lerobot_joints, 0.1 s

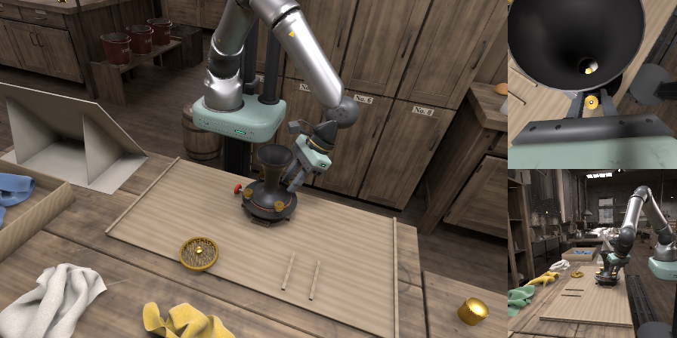R joints -37 40 26 97 -46 66 -41, 408 368 92, 28 -36 -89, -80 -60 -1, 30. Torso joints 538. Camera 1011 461 610, -74 -24 -62, -36 93 6
{"j1.pos": -36.9, "j2.pos": 40.0, "j3.pos": 25.9, "j4.pos": 97.5, "j5.pos": -46.3, "j6.pos": 66.1, "j7.pos": -40.8, "grip.pos": 27, "t1.pos": 538.3}

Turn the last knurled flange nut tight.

{"j1.pos": -36.7, "j2.pos": 40.5, "j3.pos": 25.8, "j4.pos": 96.4, "j5.pos": -46.3, "j6.pos": 66.3, "j7.pos": -41.6, "grip.pos": 27, "t1.pos": 538.3}
